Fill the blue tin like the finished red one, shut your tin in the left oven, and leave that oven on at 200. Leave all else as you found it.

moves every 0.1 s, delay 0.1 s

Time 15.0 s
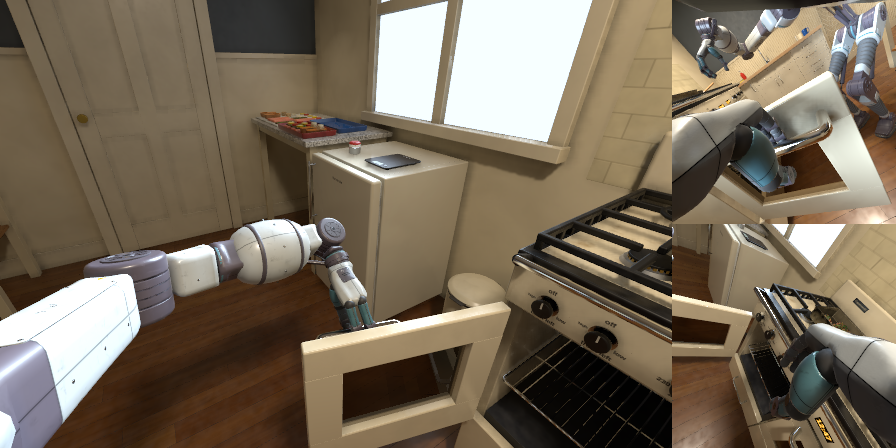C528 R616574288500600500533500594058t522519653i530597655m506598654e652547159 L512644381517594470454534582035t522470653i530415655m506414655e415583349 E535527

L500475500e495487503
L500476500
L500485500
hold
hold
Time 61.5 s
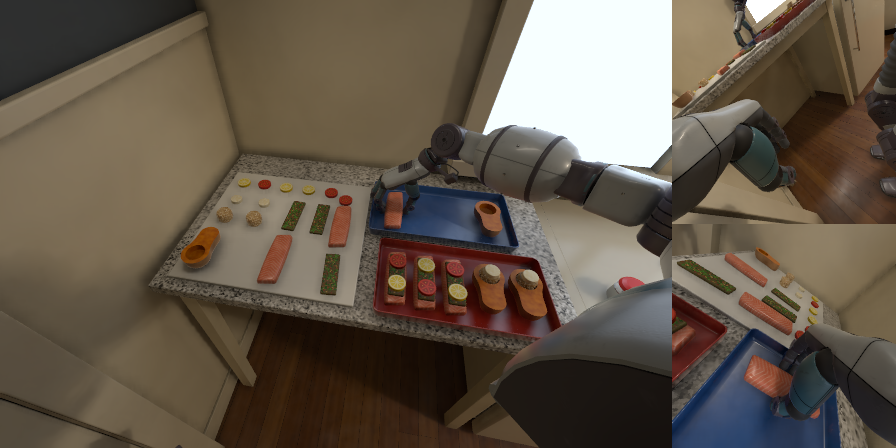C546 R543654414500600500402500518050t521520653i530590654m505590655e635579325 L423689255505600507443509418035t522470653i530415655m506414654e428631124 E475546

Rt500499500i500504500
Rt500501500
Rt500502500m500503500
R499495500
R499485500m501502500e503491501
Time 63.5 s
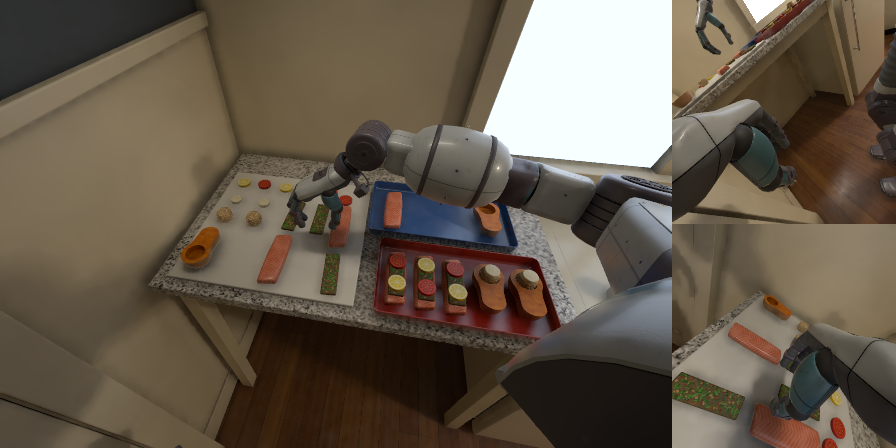C546 R485637381500600500402500519058t521519653i530597654m506598655e618585336 L423689255505600507443508418035t522470653i530415655m506414654e428631124 E475546

R444503468
R452502473
R463502479
R477501487
R490501494
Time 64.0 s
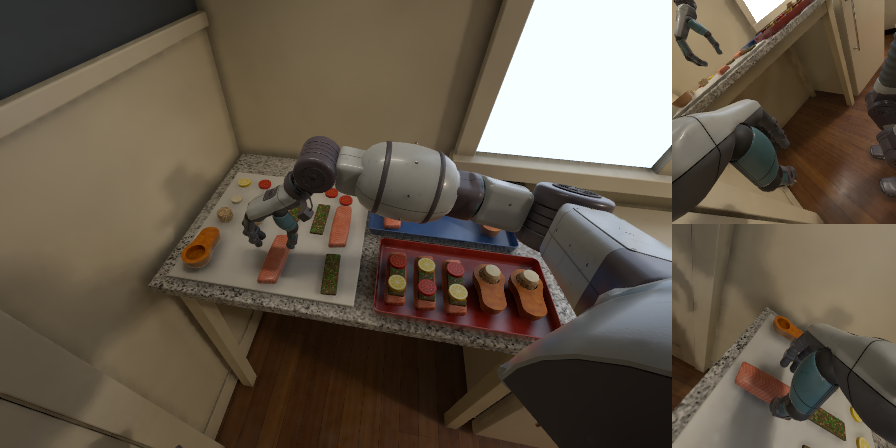C546 R462639367501600500402501518058t521519653i530597654m506598655e600594343 L423689255505600507443509418035t522470653i530415655m506414654e429631124 E475546

hold
hold
hold
R501509500
R501519499
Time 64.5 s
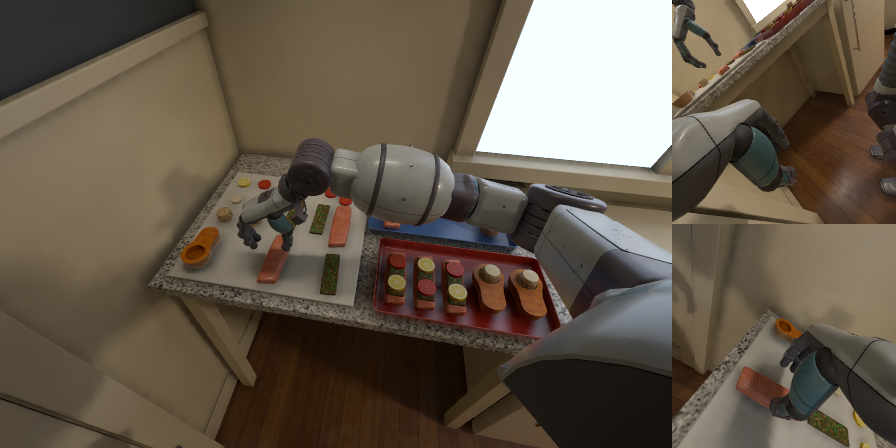C546 R460639366500600500402500518058t521519653i530597654m506598655e598595343 L423689255505600507443509418035t522470653i530415655m506414654e428631124 E475546

R502525499
R501522499
R501517500
R501514499
R501512500
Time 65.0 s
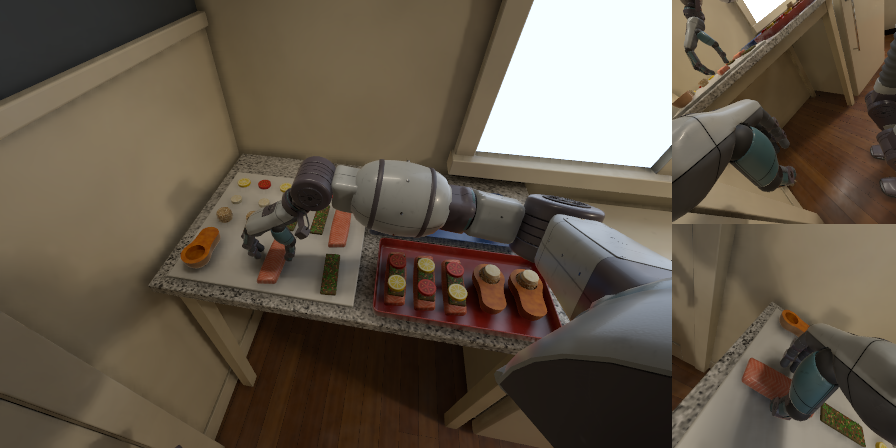C547 R461648366500600500402500518058t521519653i530597654m506598655e598599341 L423689255505600507443509418035t522470653i530415655m506414654e428631124 E475546

R500511500
hold
hold
R500501500
Rt500504500i500497500m500496500
Rt500505500i500495500m500495500
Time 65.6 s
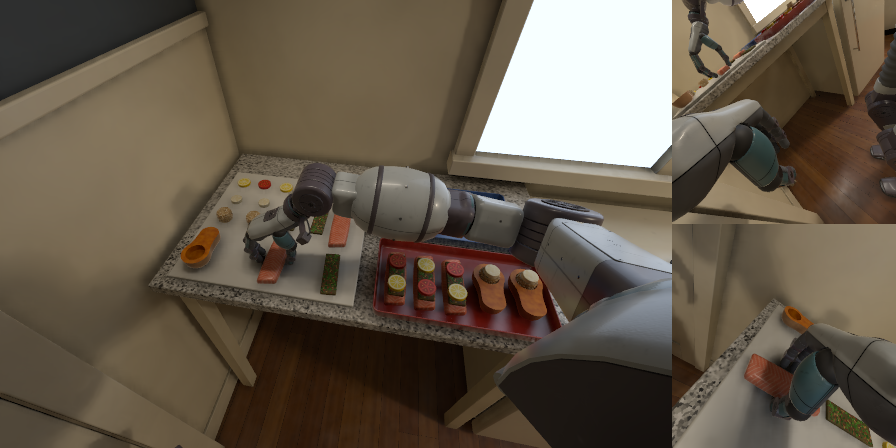C546 R461652366500600500402500518058t521519653i530597654m506598655e598600340 L423689255505600507443509418035t522470653i530415655m506414654e428631124 E475546

Rt500505500m500495500
Rt500504500i500495500m500495500
Rt500504500i500496500m500495500
Rt500499500i500496500m500495500
Ri500495500m500500499
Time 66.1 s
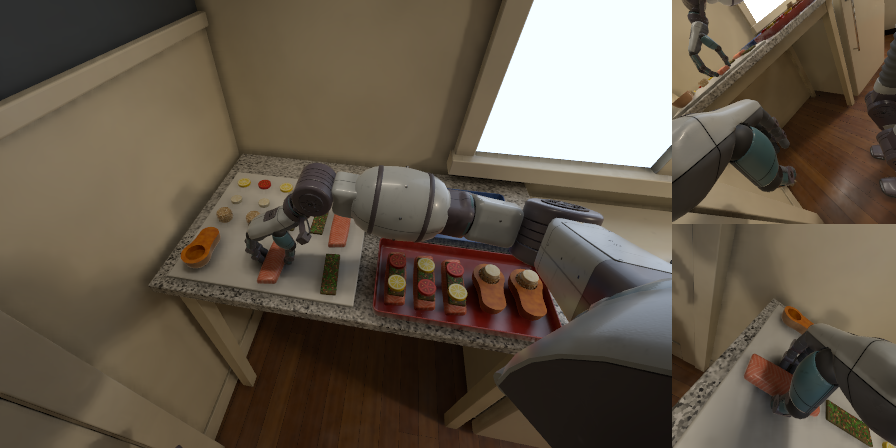C546 R461652366500600500402500518047t521523653i530591655m506590655e598600340 L423689255505600507443509418035t522470653i530415655m506414654e428631124 E475546

Rm500501500
Ri500499500
Rt501505500i500499500m500498500
Rt501507499i500498499m500497499
hold
Ri500496499m500497499
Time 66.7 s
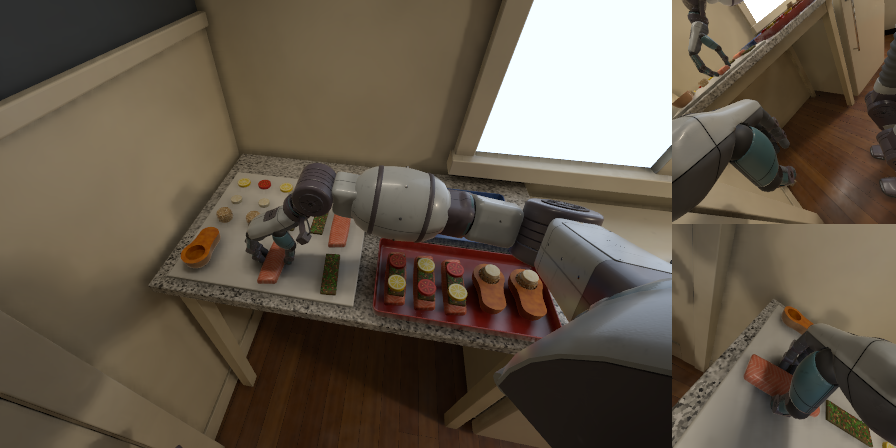C546 R461652366500600500402500518046t521523653i530589654m506589654e598600340 L423689255505600507443509418035t522470653i530415655m506414654e428631124 E475546

hold
hold
R500495500
R500487500
R500476500
R501469501e502485507
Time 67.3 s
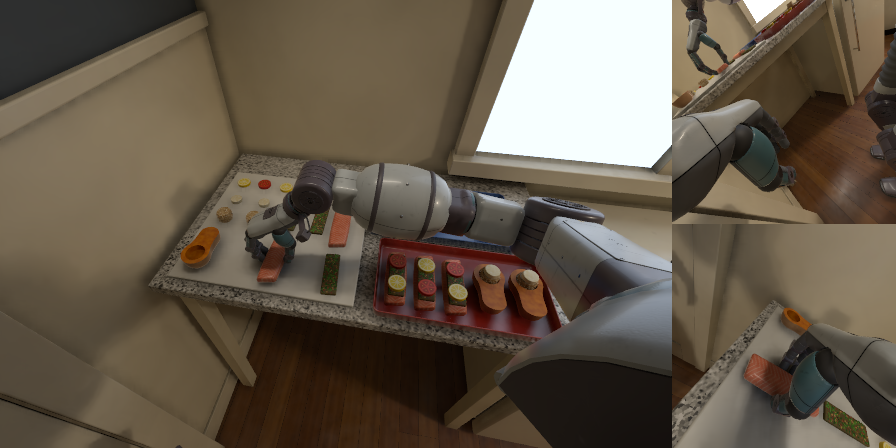C547 R461650366500600500402500518045t521523653i530588654m505589654e599600340 L423689255505600507443509418035t522470653i530415655m506414654e428631124 E475546

R509464504
R519464508
R534476515
R547490520
R556499524
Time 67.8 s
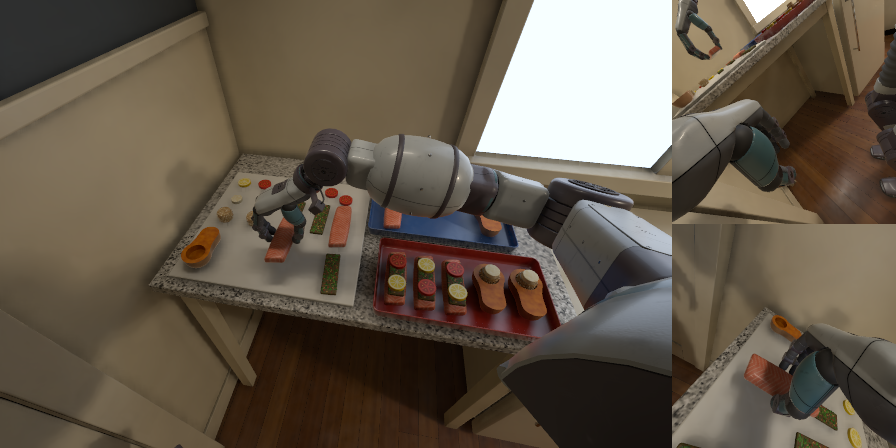C546 R470635370500600500402500518045t522523653i530588654m505589654e605591342 L423689256505600507443509418035t522470653i530415655m506414654e428631125 E475546

R559501525
R559502525
R559502526
R560503526e535475481
R560502526
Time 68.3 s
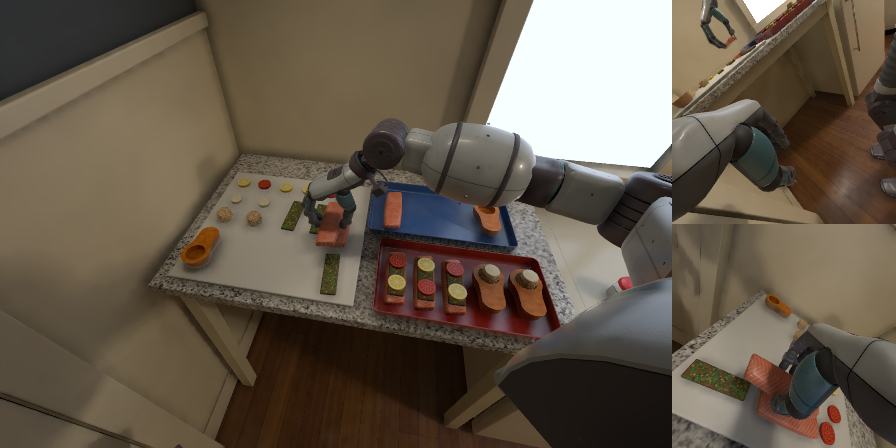C546 R499636383500600500402500518045t522523653i530588654m505589654e626581332 L423689256505600507443509418035t522470653i530415655m506414654e428631125 E475546

R560502526
R559502525t499505500m500498500
R559502526
R559502526
R559502526
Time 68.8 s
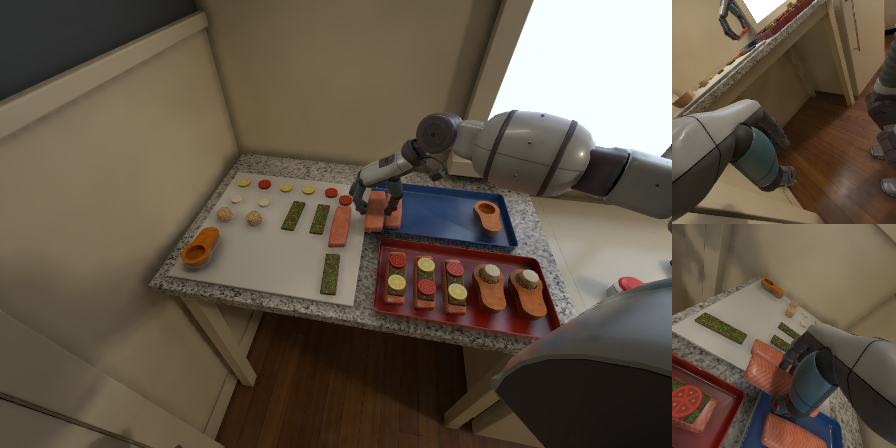C546 R529637396499600500402499518045t521523653i530588654m505589655e640571323 L423689256505600507443509418035t522470653i530415655m506414654e428631124 E475546

R559502525500500499500
R556502524
R550502522e508489493
R540501518
R529500513
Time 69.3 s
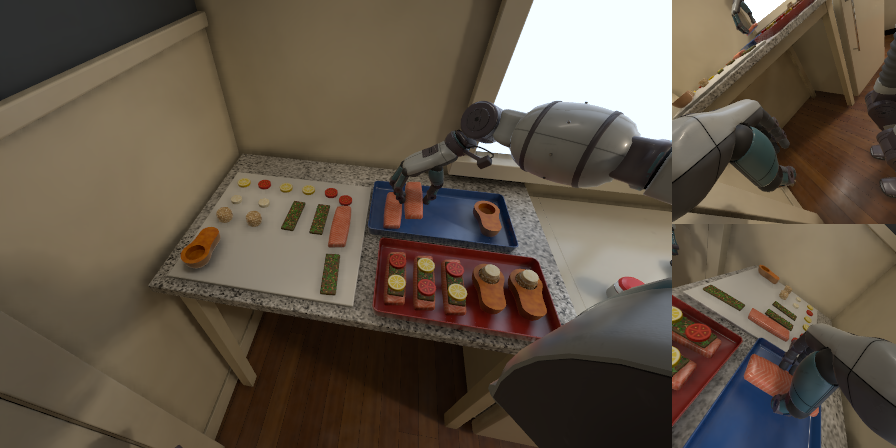C546 R556638408499600500402499518045t521523653i530588654m505589655e646564317 L423689255505600507443509418035t522470653i530415655m506414654e428631124 E475546

R515500506
R506500502
hold
hold
hold
R498511500
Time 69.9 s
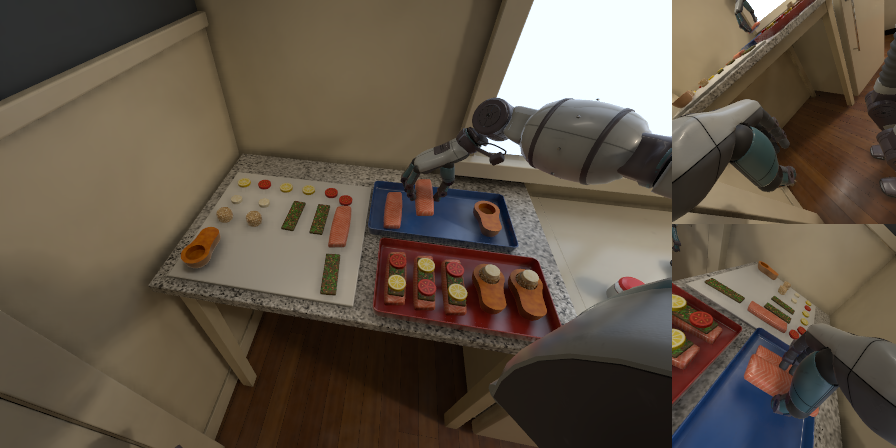C546 R562638411500600500402500518045t521523653i530588654m505589655e647563317 L423689255505600507443509418035t522470653i530415655m506414654e428631124 E475546

R497522501
R497527500
R498522501
R499519500
R499517500
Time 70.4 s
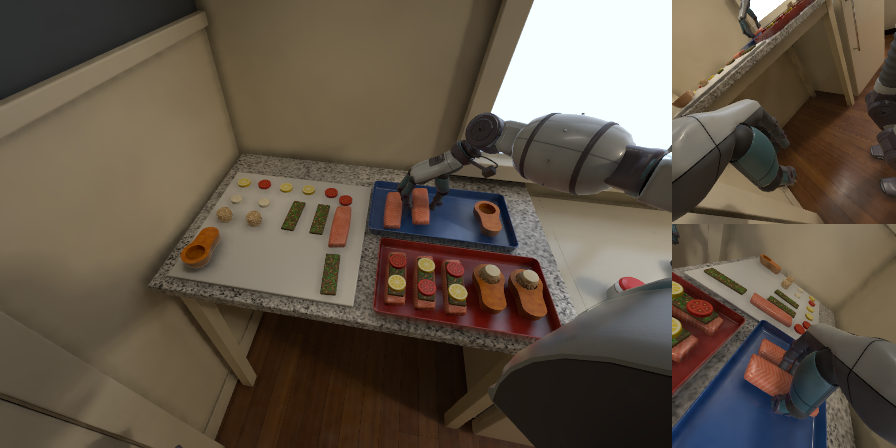C547 R561648411500600500402500518045t521523653i530588654m505589655e645567317 L423689255505600507443509418035t522470653i530415655m506414654e428631124 E475546

R499514500
R498511500
R497507500
R495504501t501504500i500498500m500499500
R494502501t500501500i500499500
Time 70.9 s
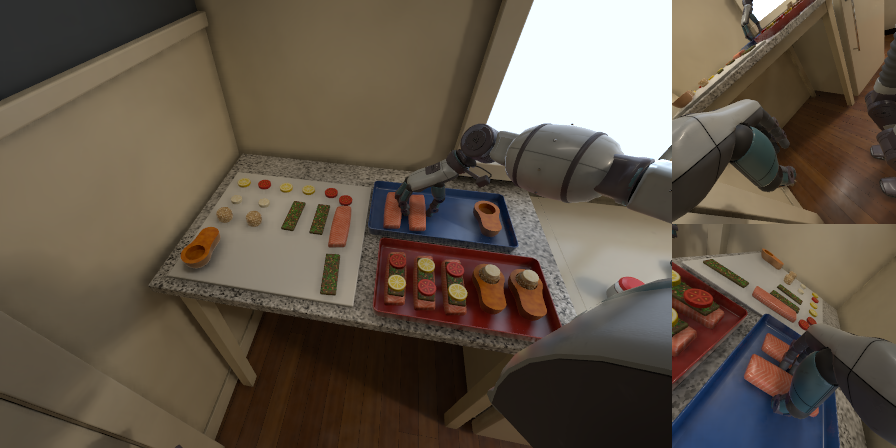C547 R560653411500600500402500518044t521523653i530588654m505588654e644570318 L423689255505600507443509418035t522470653i530415655m506414654e428631124 E475546

R493502501t500499500i500501500m500501500
hold
Ri500501500m500502500
Rt500499500i500502500m500503500
Rt500498500i500502500m500504501
Ri500502500m500505501
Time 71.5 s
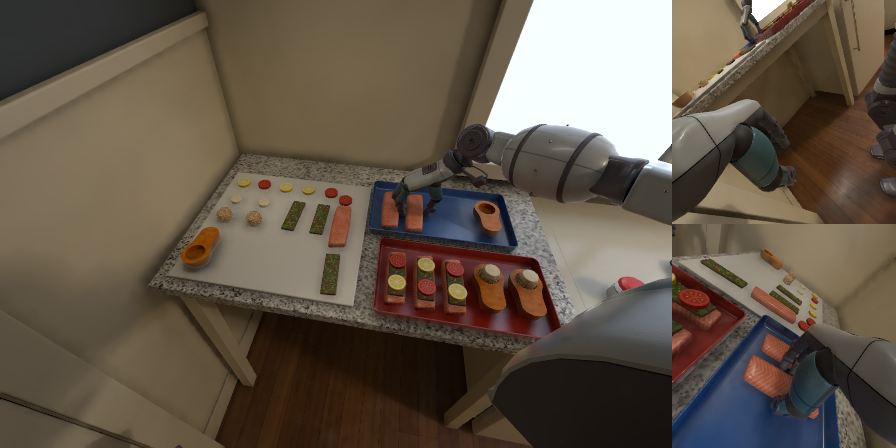C546 R558654411500600500402500518047t521522654i530590654m505588654e643571319 L423689256505600507443509418035t522470653i530415655m506414654e428631125 E475546

Rt500498500i500502500m500506501
Ri500502500m500506500
Rm500505500
hold
R499497500
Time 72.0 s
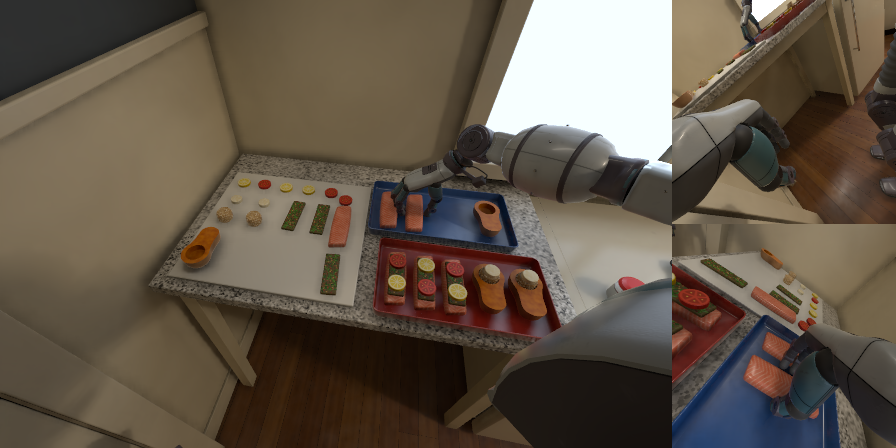C546 R558654411500600500402500518054t521519654i530593654m505594654e643571319 L423689255505600507443509418035t522470653i530415655m506414654e428631125 E475546

R499489500
R500477501m500500501
R501467500t500501500i500501500m500499500
R495462498e504484500
R484463495i499502500
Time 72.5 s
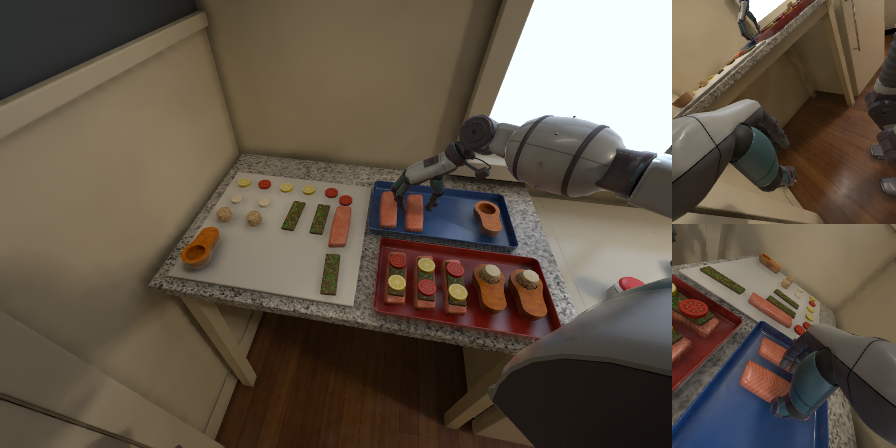C547 R558646411500600500402500518055t521519654i530593654m505596655e644568318 L423689255505600507443509418035t522470653i530415655m506414654e428631124 E475546

R469473492t501498500i499504501m500503500
R455489488499499500500i500504500
R445500485
R441504484500499500500
R441505484e480516517
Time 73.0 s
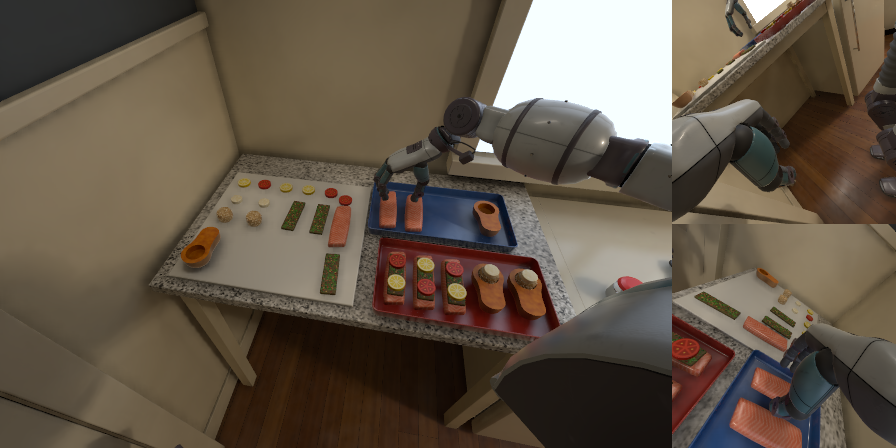C546 R541636407500600499402500518059t521518654i530597654m505598655e641569322 L423689256505600507443509418035t522470653i530415655m506414654e428631125 E475546

R441505483501499501500e478516518
R443505483500499501500
R446504484
R454504487
R465504490
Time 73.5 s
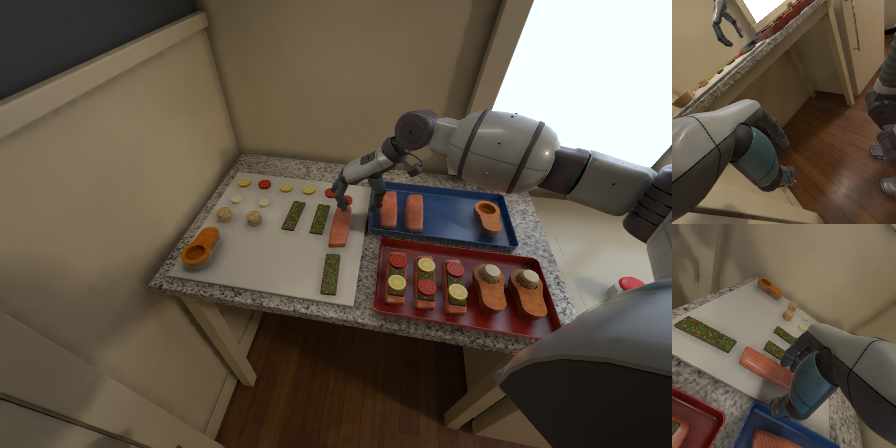C546 R513638398500600500401500516059t521518654i530598654m505598655e630577331 L423689255505600507443509418035t522470653i530415655m506414654e428631124 E475546

R479502494
R491501497
hold
R501500500
R500500500500499500500
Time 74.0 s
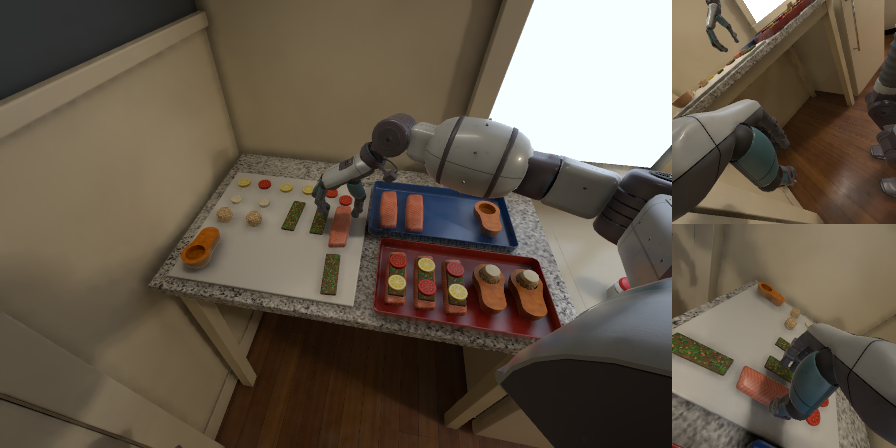C546 R503639395500600500401500516059t521518654i530598654m505598655e624581334 L423689255505600507443509418035t522470653i530415655m506414654e428631124 E475546

R500500500
hold
R501502500
R502512499
R504523499
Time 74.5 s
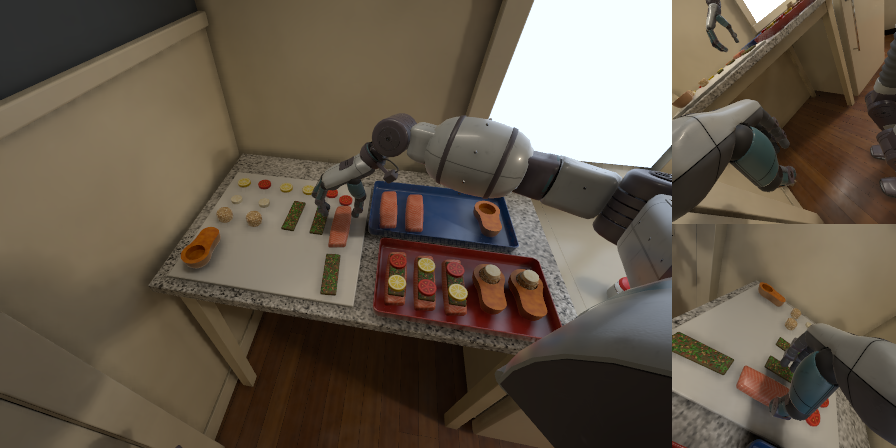C546 R503639395500600500401500515059t521518654i530598654m505598655e624581334 L423689255505600507443509418035t522470653i530415655m506414654e428631124 E475546

R504525499
R503520500
R502515499
R502513498
R505507499
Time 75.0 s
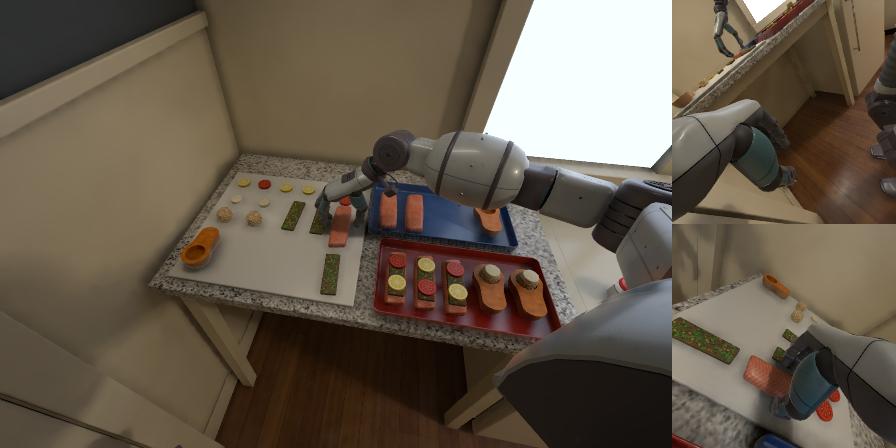C547 R504648395500600500401500516059t521518654i530598654m505598655e624584332 L423689255505600507443509418035t522470653i530415655m506414654e428631124 E475546

R506503499e504495498
R502501500
R496502501
R495505501500499500500
R497505501
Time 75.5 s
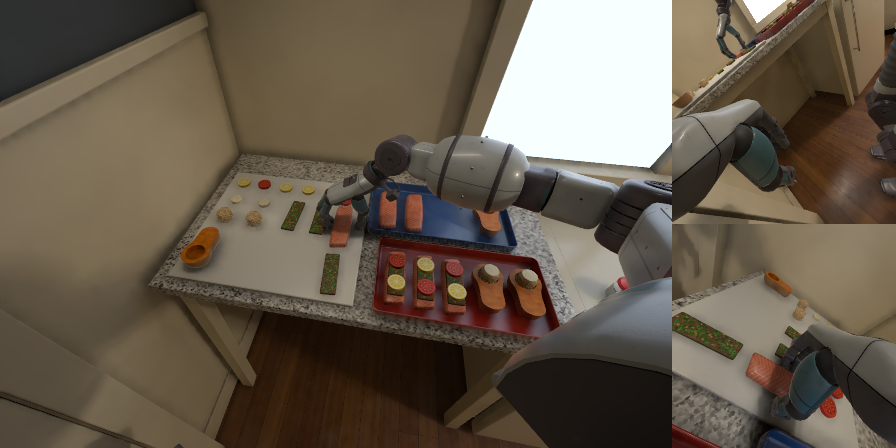C546 R505652395500600500401500516060t521518654i530598654m505598655e625584332 L423689256505600507443509418035t522470653i530415655m506414654e428631125 E475546

hold
R500502499
Rt500503500i500498500m500498500
Rt500506500i500495500m500495500
hold
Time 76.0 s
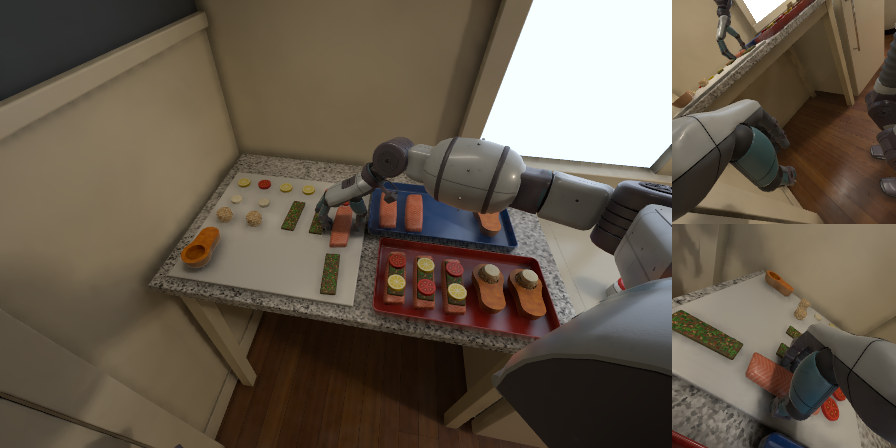C546 R504653395500600500401500515059t521518654i530598654m505598655e624585332 L423689256505600507443509418035t522470653i530415655m506414654e428631125 E475546

Rt500506500i500495500m500495500
Ri500496500m500495500
Rt500505500i500496501m500495500
Rt500505500i500496501m500498500
Rt500500499i500495500m501500500
